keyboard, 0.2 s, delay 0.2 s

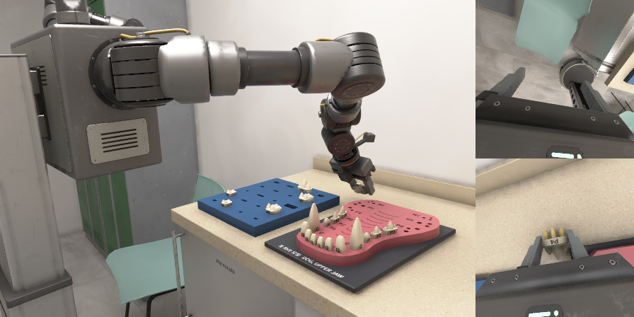R 345 352 1043, 45 80 39, 60 5 -80, 47. L -360 132 1416, 0 100 0, 65 0 -76, 110. Base. Camera 400, -1 23 97, 100 5 0

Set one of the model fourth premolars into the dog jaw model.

R> r5 s8 i3 e3 j6 x10
